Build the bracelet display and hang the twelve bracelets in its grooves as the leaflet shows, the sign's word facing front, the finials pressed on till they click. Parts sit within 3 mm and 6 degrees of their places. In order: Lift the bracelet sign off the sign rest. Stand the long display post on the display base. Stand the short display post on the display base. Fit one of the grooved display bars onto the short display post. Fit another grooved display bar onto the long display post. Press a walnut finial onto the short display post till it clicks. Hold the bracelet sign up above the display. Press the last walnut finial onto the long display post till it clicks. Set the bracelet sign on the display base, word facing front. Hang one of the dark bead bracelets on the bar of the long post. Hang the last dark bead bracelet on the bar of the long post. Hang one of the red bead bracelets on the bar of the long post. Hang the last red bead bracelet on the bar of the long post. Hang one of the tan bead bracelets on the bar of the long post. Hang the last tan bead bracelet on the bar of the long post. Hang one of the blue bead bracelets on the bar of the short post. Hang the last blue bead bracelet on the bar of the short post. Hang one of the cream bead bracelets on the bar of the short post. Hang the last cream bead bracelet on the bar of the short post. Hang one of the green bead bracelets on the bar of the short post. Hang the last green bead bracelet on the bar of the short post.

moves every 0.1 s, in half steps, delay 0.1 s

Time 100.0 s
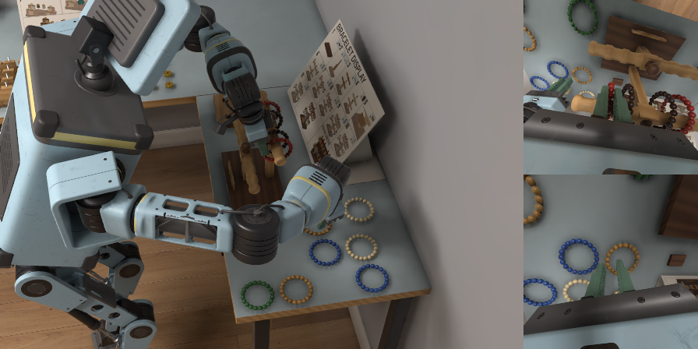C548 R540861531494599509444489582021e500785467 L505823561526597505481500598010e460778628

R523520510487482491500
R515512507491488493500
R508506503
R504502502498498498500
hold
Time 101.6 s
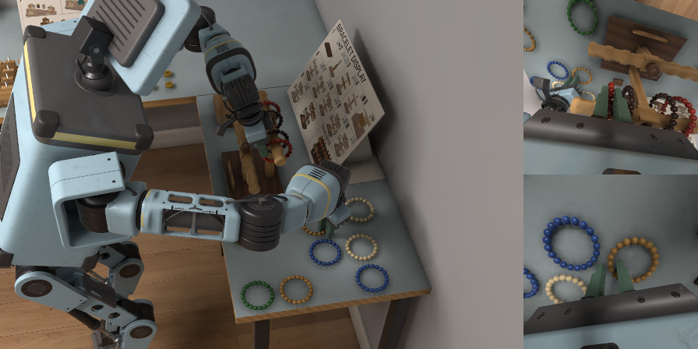C548 R545873533500600500435500576021e501790475 L505824561526596505481501598010e460779628

hold
hold
hold
R500496500 L498498500
R500482500 L486488497
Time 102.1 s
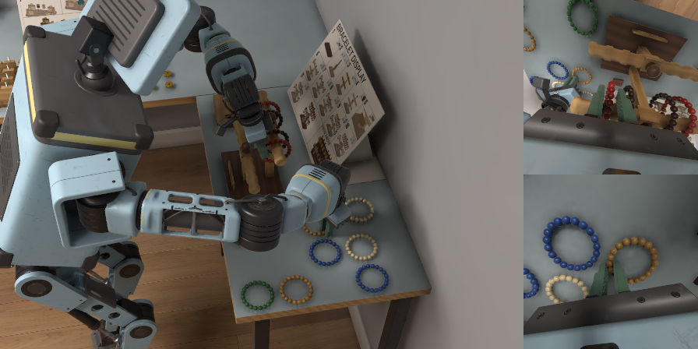C548 R545873533500600500435500576012e501790475 L505824561526596505481500598022e460779628

R496462500504502502500 L469476492
R478440496512506503500 L451458484492504499500
R459428491523510506500 L442446476480506500500
R449426490531512508500e479466405 L452448472472508498500
R445432490533512507500 L463458469468508496503
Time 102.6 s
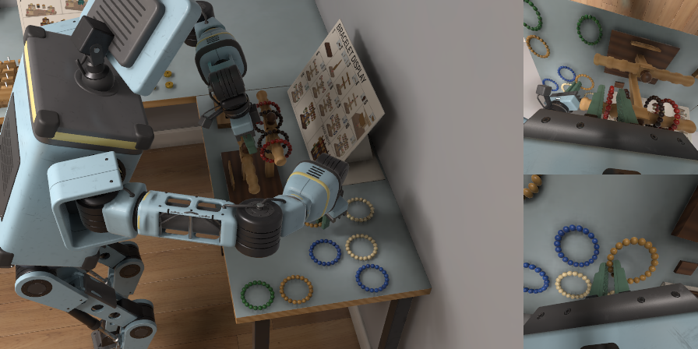C548 R539859532498599511439490579012e498783461 L494814557527596494484510598022e458776633

R445436488533514509500 L472464470466510499500
R445436488533514509500 L476464472464510499500
R445436488535514509500 L476466472464510497500
R445436490535512507500 L476464472466510497500
R445434490533512507500 L478468476470510496500
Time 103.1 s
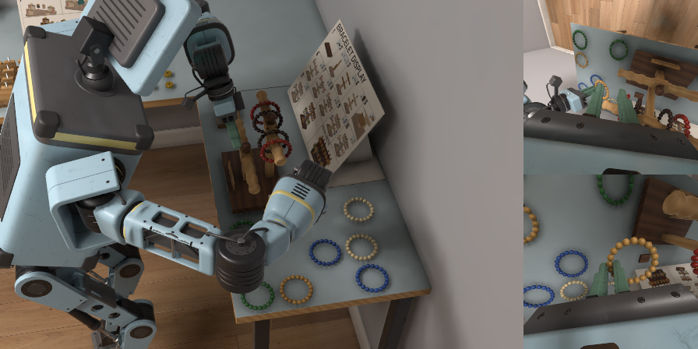C548 R524841529495591541451461578012e488781437 L487804549528588462493541591025e455782641

R445434490533514509500 L482474479474508498500
R446434496533514509500e447498436 L489480485482504499500
R444434502533512507500e450494446 L493488490488502499500
R443434516533512507500
R442438531533512507500
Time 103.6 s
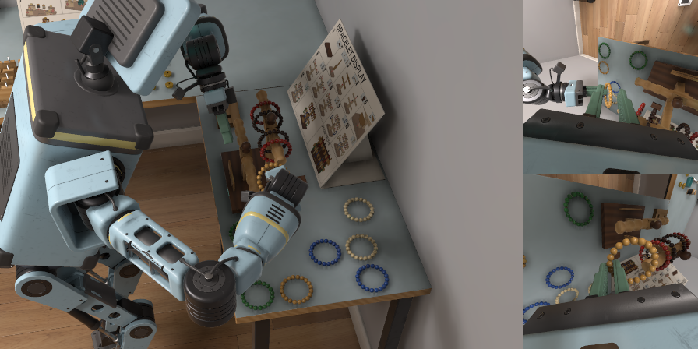C548 R509823528496574567464436568012e475781422 L483799544528579445499557582025e454786644

R447444542529510506500
R455456544523508506500 L500500500
R469470535514506505500
R482482521510504501500
R493490509
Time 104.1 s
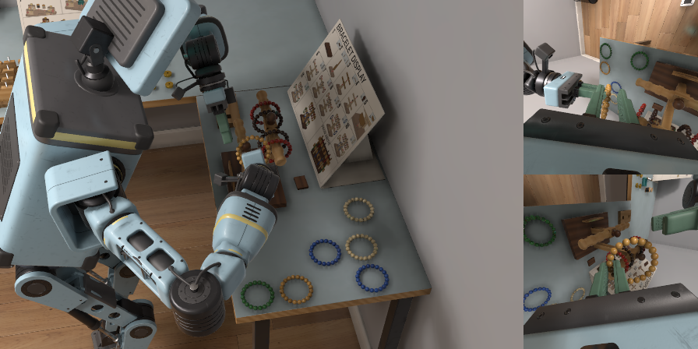C548 R497811538498559581472422556012e473781420 L483799544528579445499557582025e454786644

R498498502
hold
hold
hold
L512508495
L525516490
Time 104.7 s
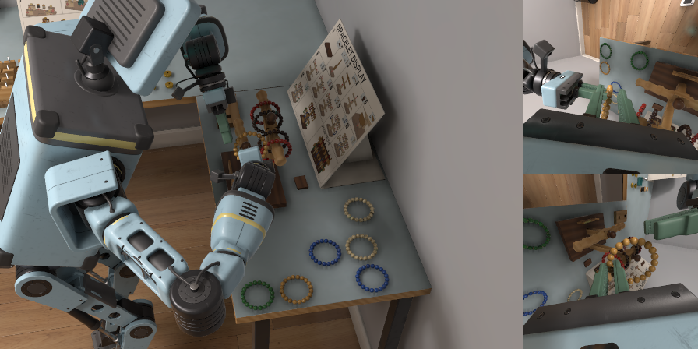C548 R497811538499558582472421555012e473781420 L483799544528579445499557582025e454787643

L527518488500502502500
L521514490
L512508495
hold
hold
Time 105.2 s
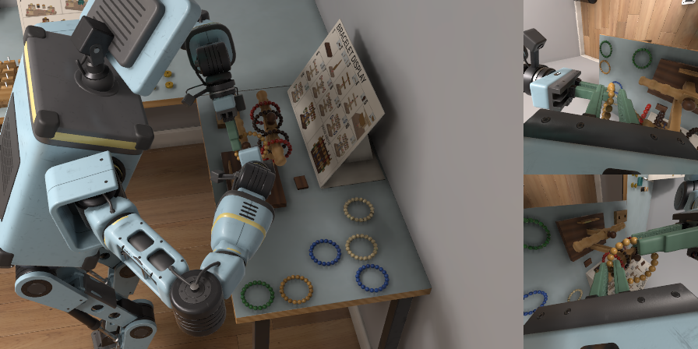C548 R497811538499558582472421555012e473781420 L489803542527579445499557582025e455788641

L500500502500498500475
hold
L500500500
hold
R500500500500500500510
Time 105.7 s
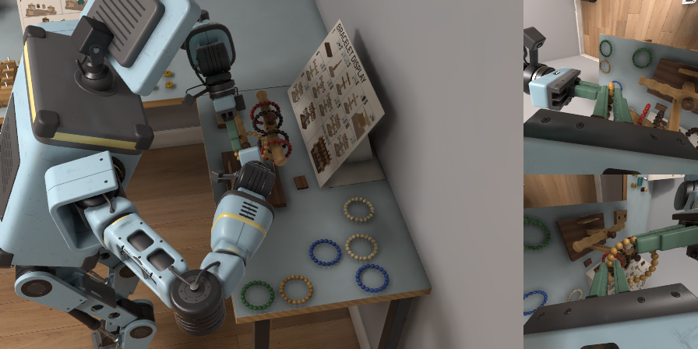C548 R497811538499558582472421555012e473781420 L488803542527579445498557582011e455788641

R500500500500500500509
hold
hold
R500498498
R501488482
R501480462498500502500 L498500504502500500500
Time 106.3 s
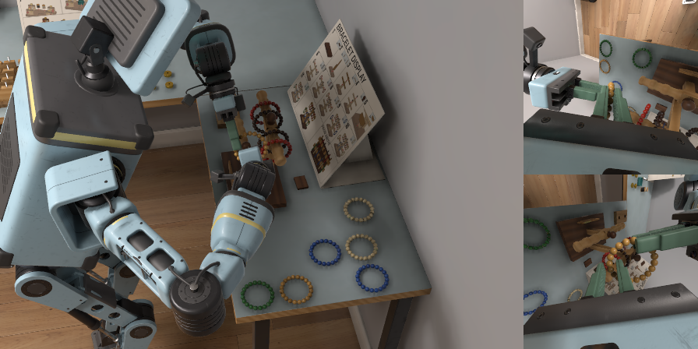C548 R497810537499558582472421555021e472781419 L489803542527579445498557582011e455788641

R511502437488504503500 L494502521506500502500
R526532422474506502500 L487506545512498505500
R534560421466506505500 L480512576519496511500
R538576427464508505500 L474516602527496514500
R537584431462508505500e502500500 L469516613529496516500
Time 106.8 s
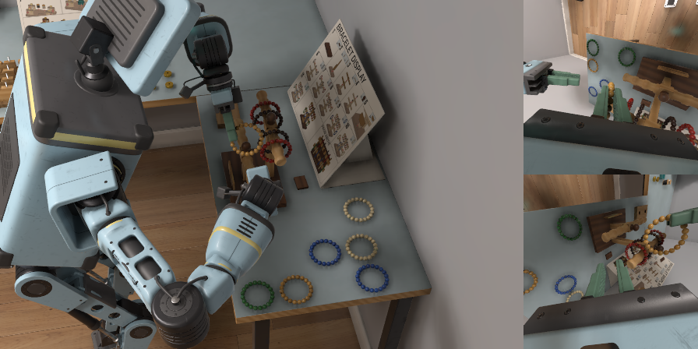C548 R504820518501574567478435572021e465782414 L484805558523588457493545589011e451785649

R537584431462508505500 L467516613531496516500
R537582431462510503500 L467516615531494514500
R537582429460510503500 L469516615531494514500
R537580429460508505500 L471516617531496514500
R537580429462508505500 L477518616531496514500e453480544
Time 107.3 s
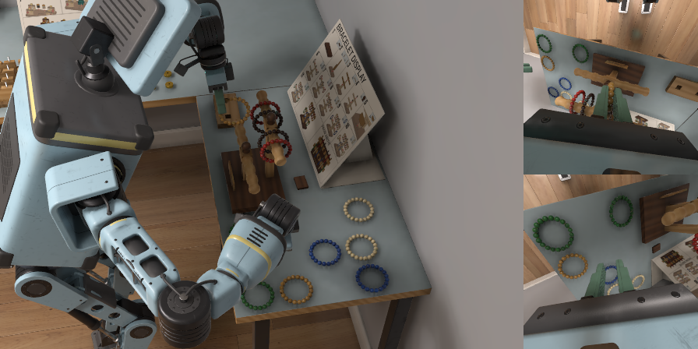C548 R514842499501593537486463592021e468783416 L476809588513598484485518597011e439782663

R537580429462508503500 L497522613529494508500e449474544
R537578429462510503500 L520528607524494498500e451480538
R533568437466508503500 L549534592517498489500
R528558446470506502500 L572538573511500481500
R519542460478504502500 L581540542506500479500
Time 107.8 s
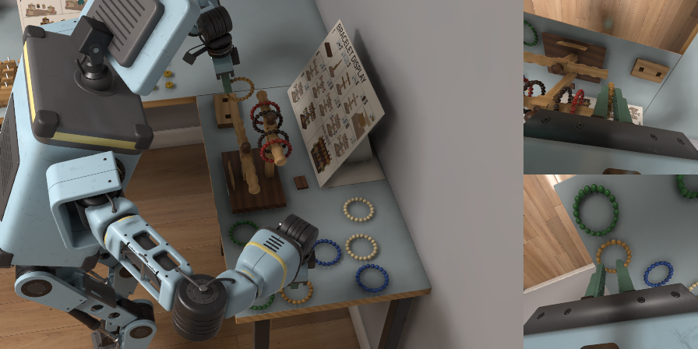C548 R523861482500600506494494600021e474786421 L483817614516599503481500598011e428781672

R512526477486504501500 L579534510504498480500
R505512490 L556520466503500486500
R502504496 L529510438
L512506445
L506510469
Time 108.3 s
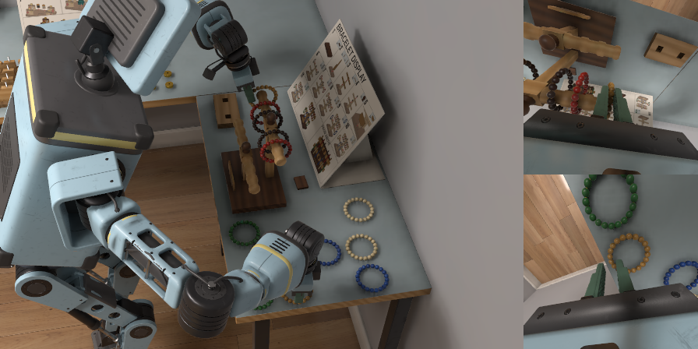C548 R525865478499600500496500600021e476786423 L496822608526596505481499598010e437784665

L501508488
hold
L500500498
hold
hold
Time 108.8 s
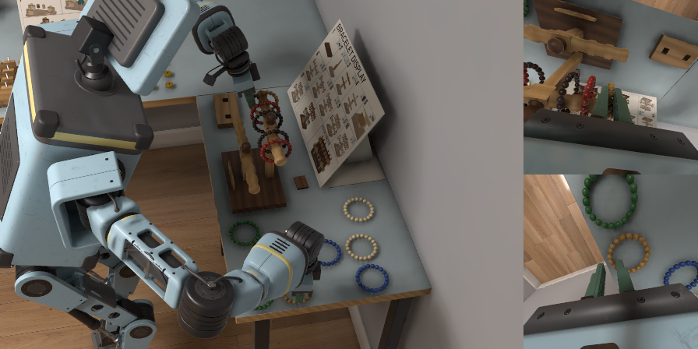C548 R525864478500600500496500600021e476786423 L496823606526596505481500598010e438784664

hold
R498518500e504498504 L500504498500498500500
R498536500 L498508498
R500538500 L498508498500498500500
R500530500
R500518500
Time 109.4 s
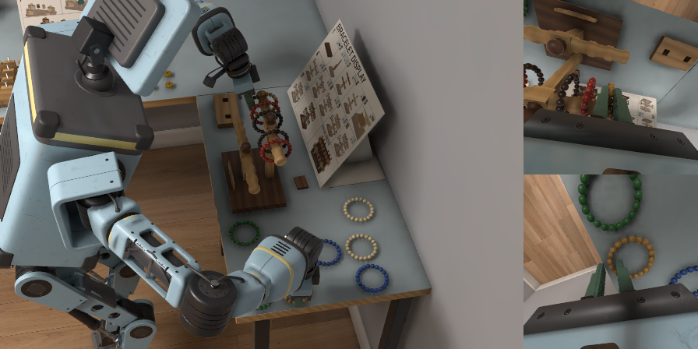C548 R524871478499600500496500600021e477788424 L496825606526596505480500598010e438785664

hold
hold
R500500500500500500486 L500500500500500500512
hold
hold
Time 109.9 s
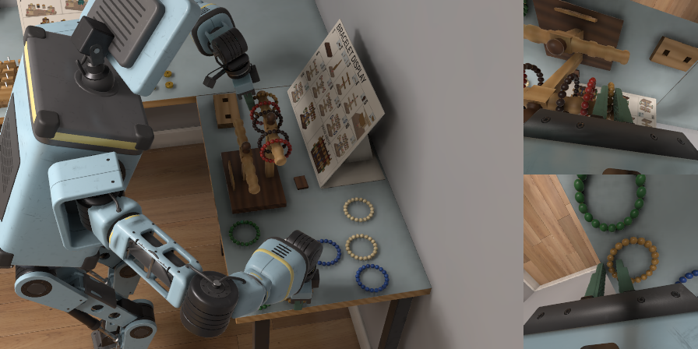C548 R524872478499600500496500600012e477788424 L496825606526596505480500598023e438785664

hold
R500496500 L498498500
R498480502 L486488497
R496460506504500502500 L471476492
R490446527516502503500 L461468469494502498500e498478500
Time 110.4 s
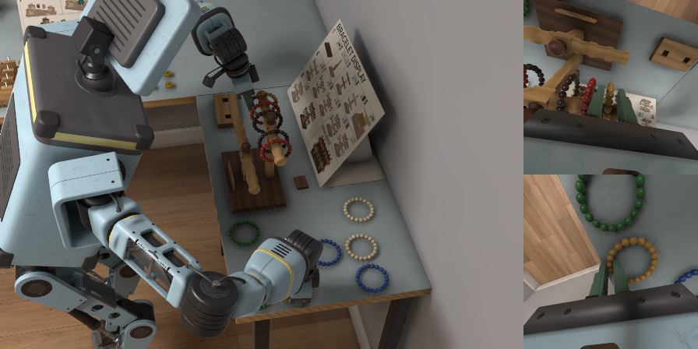C548 R524870479499600501496499600011e476787423 L494823605526596505480500598022e437784665

R483442545528506504500 L461464441488504499500
R482444556534506503500 L481478415482506499500
R480452558536506503500 L504494399478506500500
R481458560538506503500 L516504392476508498500
R480458558538506503500 L518504390474508496503
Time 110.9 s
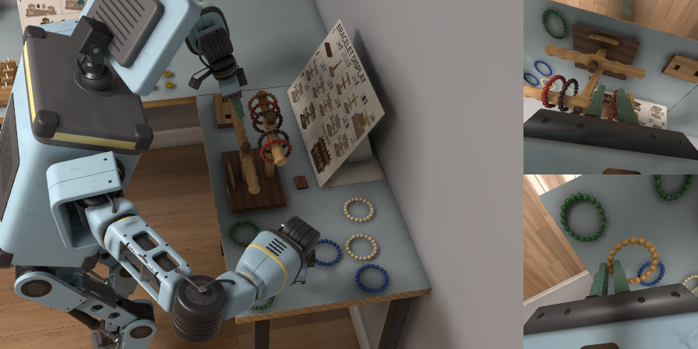C548 R520855492497596528501472596011e471786419 L489817585527596490484515598022e445783657

R480456558536506503500 L518504390474508498500
R479454560536506503500 L518502392474508498500
R480454558537506505500 L518502392474508496500
R480454558539506505500 L518502392474508496500
R480452558538506503500e489500493 L518502392474508496500
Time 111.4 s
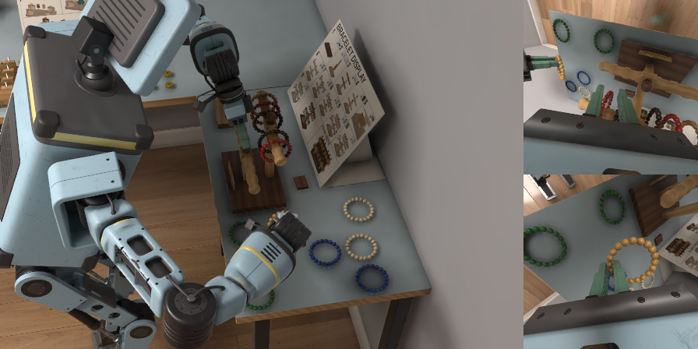C548 R514843507496581558508442581011e467787416 L494818556528590466492537592025e454790642

R480454556536506503500e489496491 L518502396474508498500
R484458549532506504500 L515500407478506498500
R487464541528506502500 L512500423482504497500
R490474529520504500500 L510500447486504497500
R493484517512502501500 L506502469
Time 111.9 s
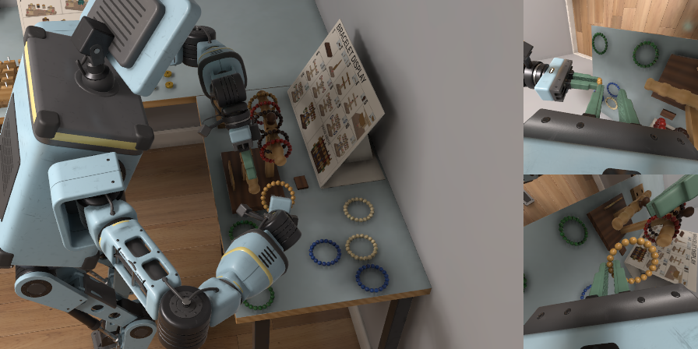C548 R510832520499561580514421560011e466787414 L498819531527581447498555583025e459797629

R495494508 L503500486496500498500
R498498504
hold
hold
L500500500
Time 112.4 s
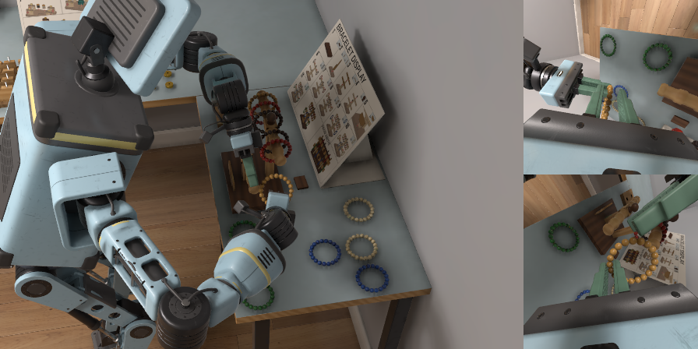C548 R509831522498558582514419557011e466787414 L499819528527579445499557582025e460797628

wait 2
L512508495
L523516490
L525518490500502500500
L521514492
L512508497
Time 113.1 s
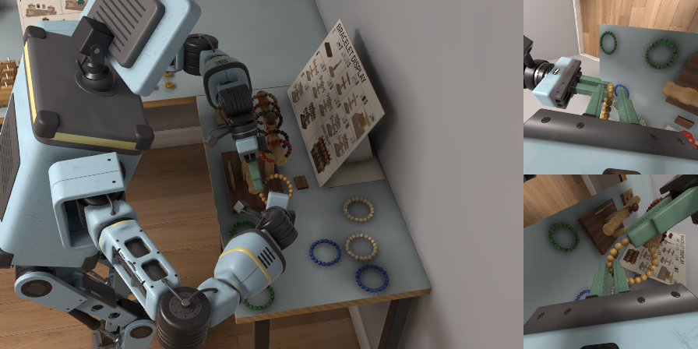C548 R509831522498558582514419557011e466787414 L503822527527579445499557582025e460798625

hold
hold
L500500500500500500475
hold
hold
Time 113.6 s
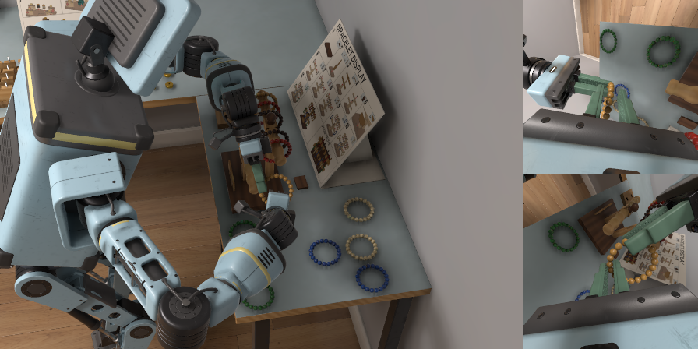C548 R509831522498558582514419557011e466787414 L504822526527579445499557582011e460799625

hold
R500500500500500500510
R500500500500500500509
hold
hold
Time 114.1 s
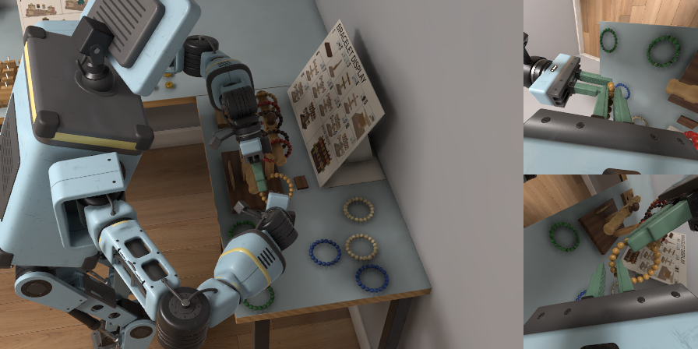C548 R509831522498558582514419557020e466787414 L504822527527579445500557582010e460799625

R500498498
R501488482
R504482468498500500500
R517496459488498499500 L502500504506496500500
R533516461474496498500 L507500511514492501500
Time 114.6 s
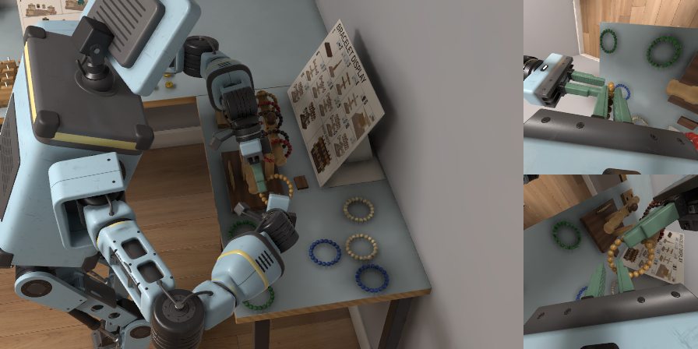C548 R510829516498561579514422560020e463786413 L504823527527580446499556583010e460798625

R544536473466494497500 L514498521524490502500
R547550486464492497500 L516498527532488504500
R545556490462494497500 L516498531537486505500
R545554490461494495500e554490548 L515496535538484503500
R545554490463494495500e552488550 L509496543538486503500
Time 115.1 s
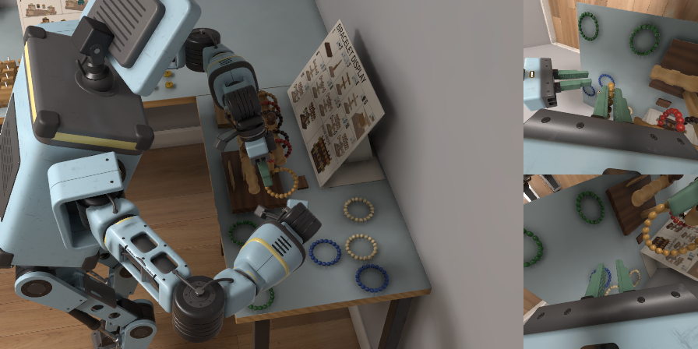C548 R523841511496583555507445583020e475785422 L508822534529592475487530594010e463786618

R547552490463494495500 L504498554536490503500
R547554490462494497500 L497502568535492505500
R548550492462494497500 L490500573531496506500
R545552490461494495500 L490506557520500504500
R545550490463494495500 L495510533510500501500
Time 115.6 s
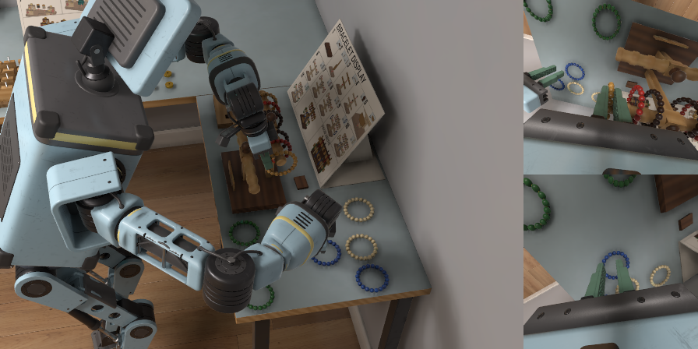C548 R535855509497597523500477597020e488784438 L507822550526596503481502598010e463779619

R541544491468494496500 L497510512
R535538491472496496500
R524526494480498498500 L500500500
R514516497488498499500
R506506498494498498500
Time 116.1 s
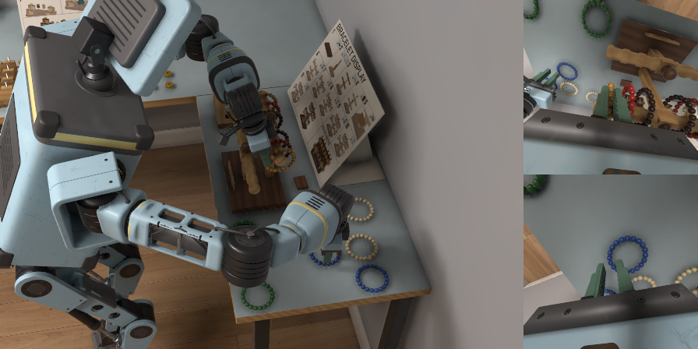C548 R543864507499600501496499600020e495785451 L507823552526596505480501598010e463779620

R502502498
hold
hold
hold
R500518502 L500504500502500502500
R502536502 L500508500
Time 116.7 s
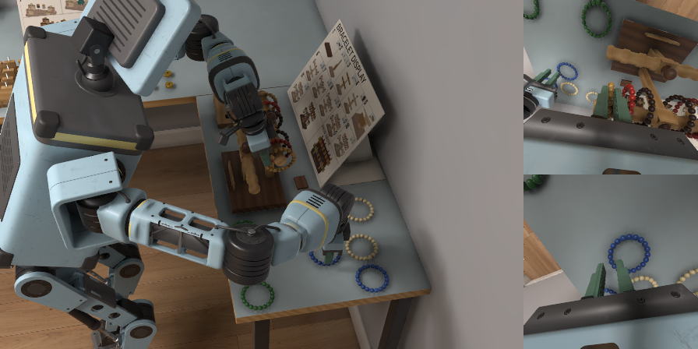C548 R544866507500600500496500600020e495786452 L507823552526596505480500598010e463779619

R500540500
R502530500 L500502500
R500516500
R500506500
hold
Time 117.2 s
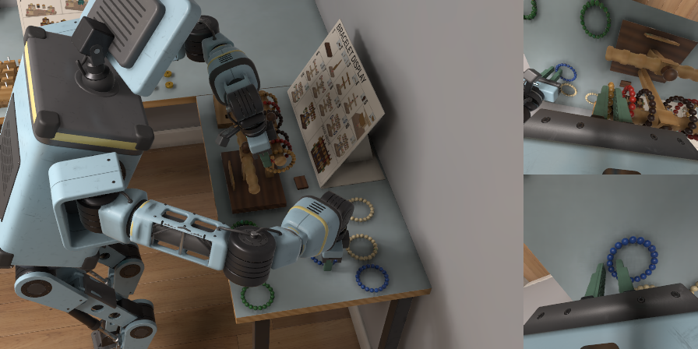C548 R544872507500600500495500600020e496789453 L507824552526597505480500598010e463779619

R500500500500500500486 L500500500500500500512
R500500500
hold
hold
R500496500 L498498500
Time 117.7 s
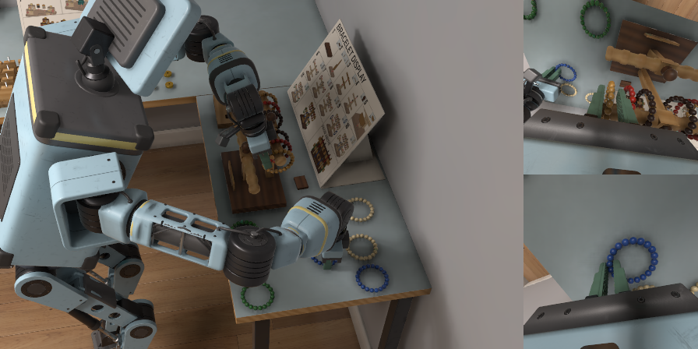C548 R544872507500600500495500600012e496790453 L507824552526597505480500598022e463779619

R498478500 L484488497
R492456505504500500500e495472486 L469476492
R467438517514502501500 L451458488490504499500
R440428527524506502500 L441446487480506498500
R422428534532506504500 L447450486472508498500
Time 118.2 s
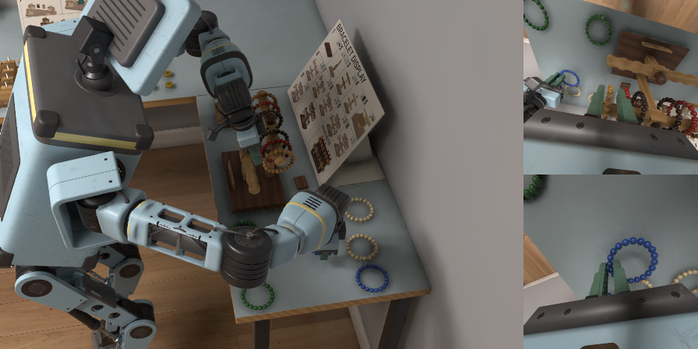C548 R537860510499600509498491600012e493784446 L497816550527596498483507598022e461777624

R417428539537506505500 L459456485468510496503
R415432539537506505500 L469462488466510497500
R415430539537506505500 L473464490464510497500
R415430541537506505500 L473466490464510499500
R415428541537506505500e458492451 L471466490466510499500
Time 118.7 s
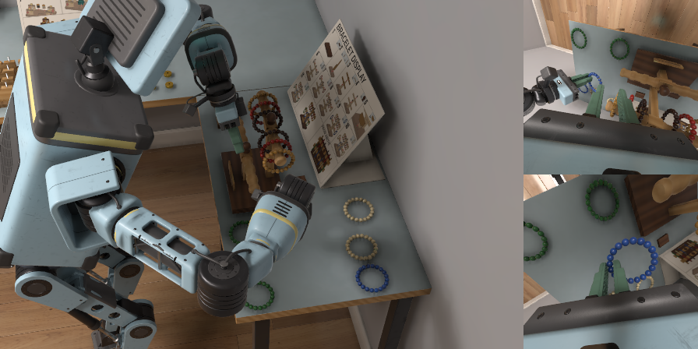C548 R515841520498591541504459591012e481782429 L488805546528589465492538592025e457782636

R421426540539506505500 L475468490470510498500
R427424542539506505500 L479472492474508498500
R439424545540506505500 L486482495480504498500
R454424548539506505500 L492490497488502499500
R467430545534506503500 L498496498
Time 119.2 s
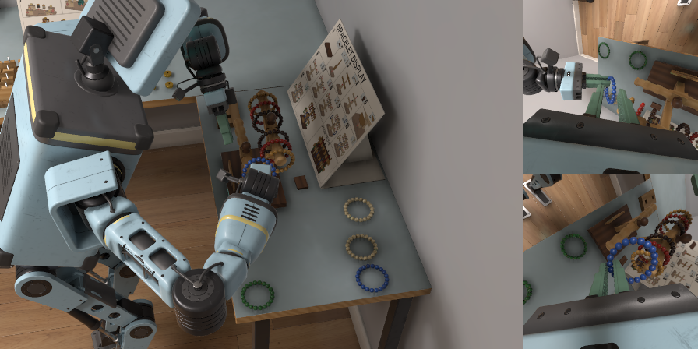C548 R497821532498571570511431571012e473781420 L483799544528579446498557582025e454788643

R479440538530504504500 L500498498498502500500
R488458527522502502500
R493474517514502501500 L500500500
R497488508
hold
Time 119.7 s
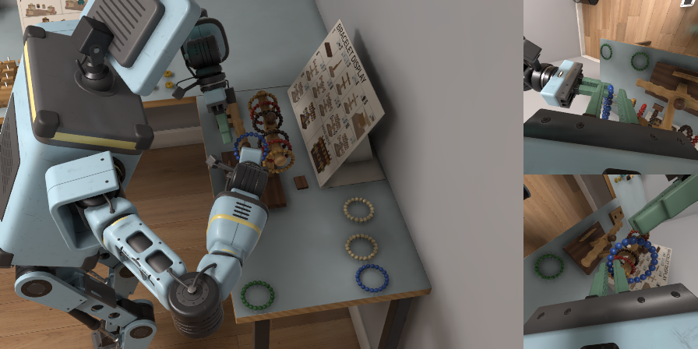C548 R493811538499558581514420558012e472781419 L483799544527579445499558582025e454788643

R500500500502500500500
R500500500
hold
hold
L512508497
L525518492
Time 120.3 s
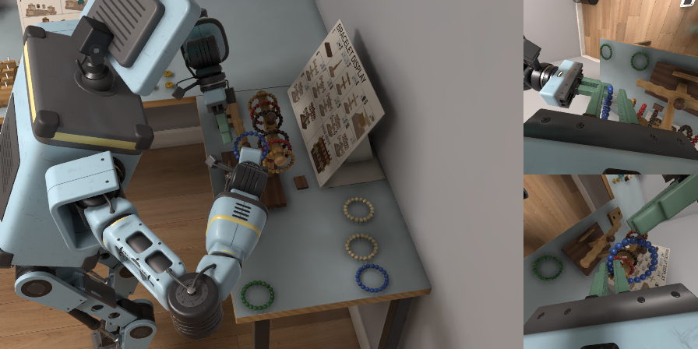C548 R493811538499557582514419557012e472781419 L483799544527579445499558582025e454789643

L527520492
L522514494
L512508497
hold
hold
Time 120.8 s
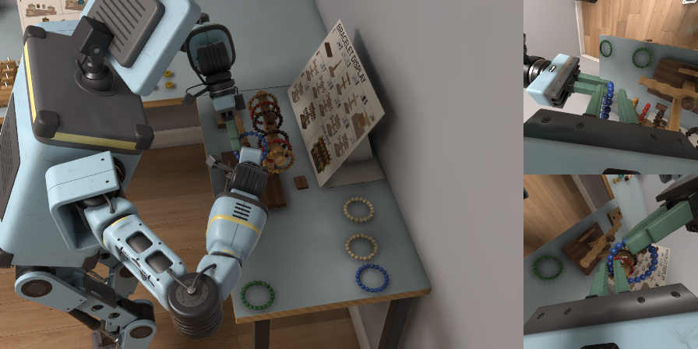C548 R493811538499558582514419557012e472781419 L489803543527579445499558582025e455791641

L500500500500500500475
hold
hold
L500500500
R500500500500500500510
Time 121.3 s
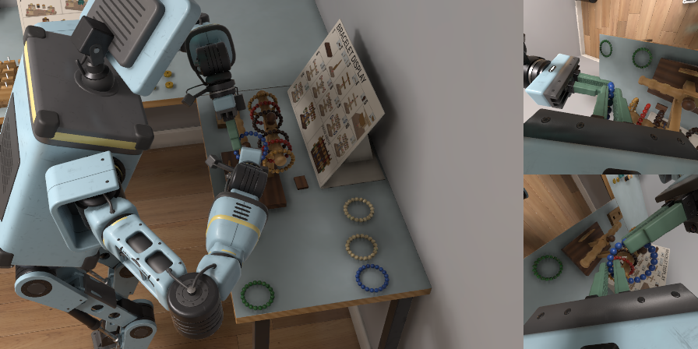C548 R493811538499558582514419557012e472781419 L489803543527579445499558582010e455791641

R500500500500500500509
hold
hold
R500498498
R501488484
R504482468498500500500 L498500504502500500500
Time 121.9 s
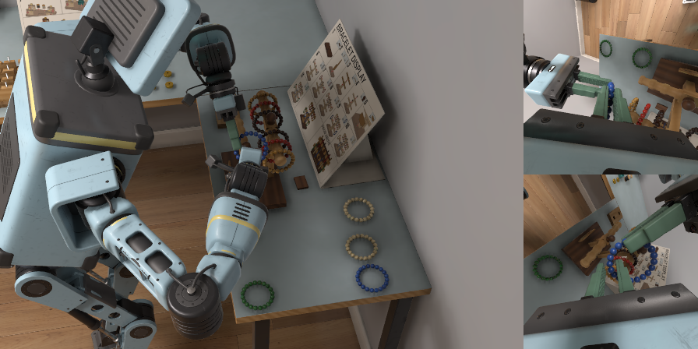C548 R493810537499557582514419557021e470781418 L489803543527579445499558582010e455791641

R526494448490502499500 L494502521506500502500
R551516436482504497500e481494485 L487506545510498505500
R572540440474506498500 L482510576517496509500
R579558452470506498500 L474514600523496512500
R581566458470506498500 L471514613527496514500
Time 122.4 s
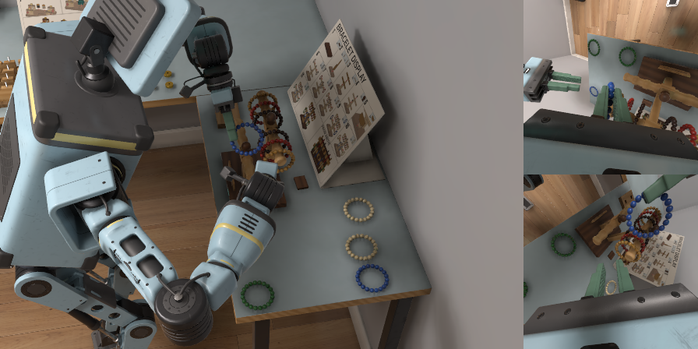C548 R507816522503571570515430570021e468781416 L484805558524586455494547588010e450788649

R581566458470506496500 L469514615529496514500
R583566455468506496500 L469514615529496514500
R583564455468506496500 L469514615527494514500e450482556
R581564456468506496500 L469514615527494514500e450482550
R581564456470508496500 L469514615529496512500e449486546
